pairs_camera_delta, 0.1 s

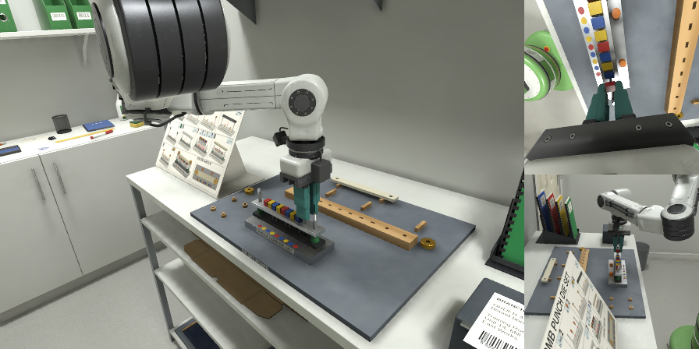R 91 72 657, 7 91 40, 75 -31 58, 15. Base. Camera 443, -7 -91 -40

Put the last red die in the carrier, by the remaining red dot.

position x=+1 y=+6 z=+3 grip=-15
